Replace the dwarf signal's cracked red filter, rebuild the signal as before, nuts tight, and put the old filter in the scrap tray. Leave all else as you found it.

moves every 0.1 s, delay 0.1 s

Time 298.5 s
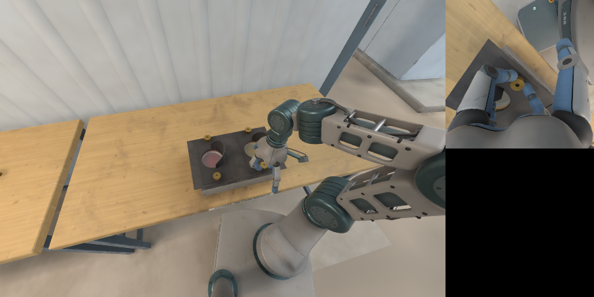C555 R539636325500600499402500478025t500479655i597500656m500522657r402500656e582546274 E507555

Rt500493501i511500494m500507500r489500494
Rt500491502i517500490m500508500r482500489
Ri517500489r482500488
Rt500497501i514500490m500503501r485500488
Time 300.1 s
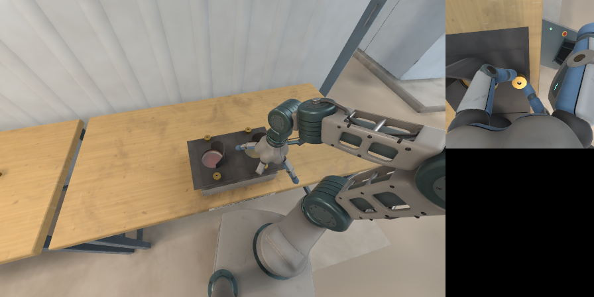C555 R539636325500600500441500419022t500480656i621500641m500520657r379500641e583546273 E507555

Rt500532478i493500505m500453459r507500505
Ri493500505r507500505
Ri493500505r506500504
Ri493500505m500453458r505500504
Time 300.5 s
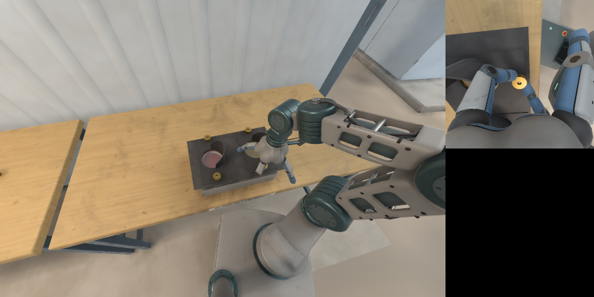C555 R539637325500600500441500419021t500480655i613500647m500520656r387500646e583546273 E507555

Ri493500505r505500504
Ri493500504r505500503
Ri493500504r507500504
Rr507500504
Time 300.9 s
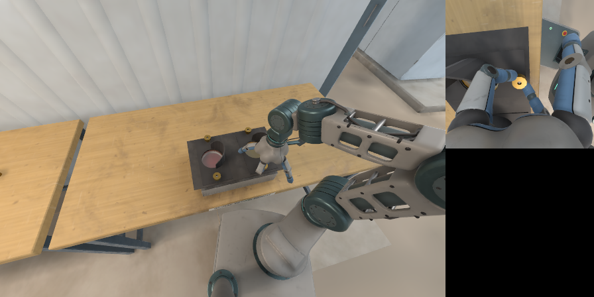C555 R539637325500600500441500419021t500480655i605500652m500520656r393500650e582546273 E507555

R499498500i495500503
R499497500i496500502r504500503
Rr505500503
hold
Ri498500501r504500502
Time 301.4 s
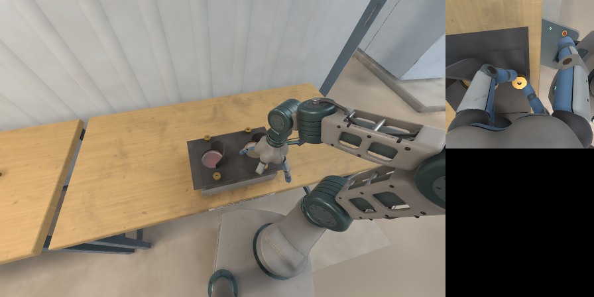C555 R539636325500600500441500419021t500480655i600500655m500520656r399500654e582546273 E507555

hold
R499497500500502500500
R499497500500508500500
R499497500500514499500
